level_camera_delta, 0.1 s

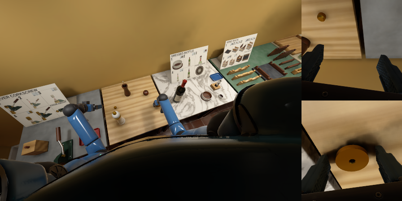R 74 879 424, -8 97 25, -95 0 -30, 80. L -446 719 327, 0 87 50, -100 0 0, 94. Base. Camera 897, 0 88 47, 100 0 0

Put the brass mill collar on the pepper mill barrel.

R500500500500500500460 L500500500 B500500500
